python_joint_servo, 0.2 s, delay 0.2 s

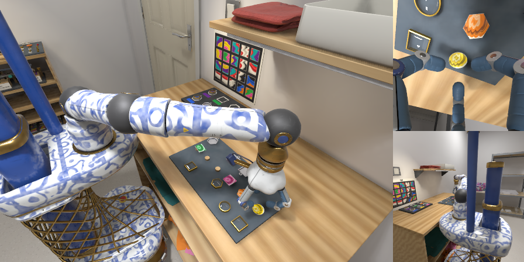R joints -100 -71 -114 43 -60 89 -36, 373 -549 53, 0 0 -100, 100 -8 0, 39, tips 0 -28 133, 23 13 133, -24 13 132. Torso joints 438. Base. Camera 66 -732 556, 42 66 -63, 84 -55 -2
arm.servo_j([-1.749, -1.240, -1.985, 0.749, -1.046, 1.548, -0.635])
arm.gripper.move(0.039)
arm.move_thumb(0.000, -0.028, 0.133)
arm.move_index(0.023, 0.013, 0.133)
arm.move_middle(-0.024, 0.013, 0.132)
torso.move(0.438)
base.move(0.000, 0.000, 0.000)

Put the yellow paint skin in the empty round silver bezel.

arm.servo_j([-1.755, -1.255, -1.993, 0.737, -1.056, 1.534, -0.641])
arm.move_thumb(0.000, -0.027, 0.133)
arm.move_index(0.024, 0.014, 0.133)
arm.move_middle(-0.024, 0.014, 0.132)
